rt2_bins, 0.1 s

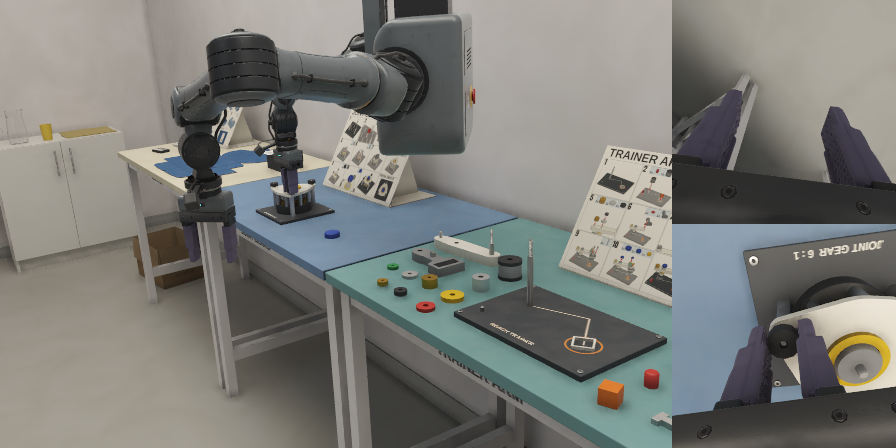R 482 -440 98, 0 0 -100, 74 -67 0, 25. L 379 340 172, 0 0 -100, 100 -1 0, 67. Base. Camera -188 1470 601, 26 -92 -30, -97 -25 -7

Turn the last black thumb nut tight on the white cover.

0 128 128 128 128 128 83 255 128 128 128 128 128 128 73 128 128 128
